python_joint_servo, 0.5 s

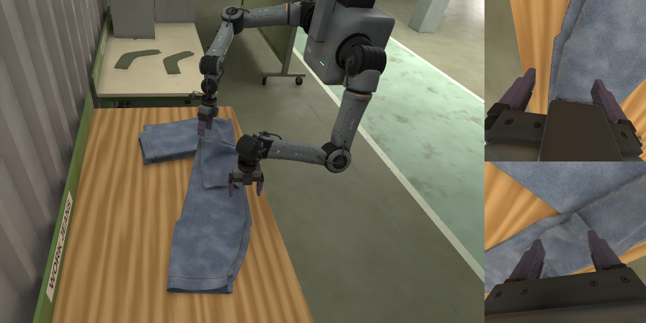R joints 80 18 -108 83 -58 -8 8, 511 -47 949, 10 14 -98, -56 -81 -17, 70. L joints 5 18 -7 102 47 -115 43, 421 352 947, -5 0 -100, 99 -11 -5, 92. Torso joints 564. Base. Camera 721 1166 1810, -24 -73 -64, -97 22 12
right.servo_j([1.397, 0.315, -1.885, 1.441, -1.010, -0.142, 0.136])
right.gripper.move(0.070)
left.servo_j([0.079, 0.311, -0.117, 1.780, 0.829, -2.013, 0.759])
left.gripper.move(0.092)
torso.move(0.564)
base.move(0.000, 0.000, 0.000)

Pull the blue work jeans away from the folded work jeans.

right.servo_j([1.408, 0.424, -1.899, 1.548, -0.991, -0.151, 0.066])
